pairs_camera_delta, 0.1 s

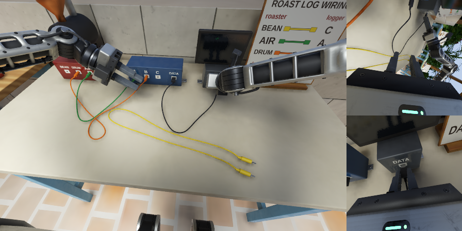R 179 -131 583, 8 -17 98, 99 8 -7, 16. L -119 -107 462, 82 43 39, 57 -48 -67, 30. Base. Head 5 50. Camera 414, 0 -64 -77

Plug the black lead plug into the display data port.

R: position x=+0 y=-8 z=+7 rotation rx=+0.1 ry=+0.0 rz=+0.0 grip=-16 | L: position x=+0 y=+0 z=+0 | base forward=+0 left=+0 turn_left=+0.0
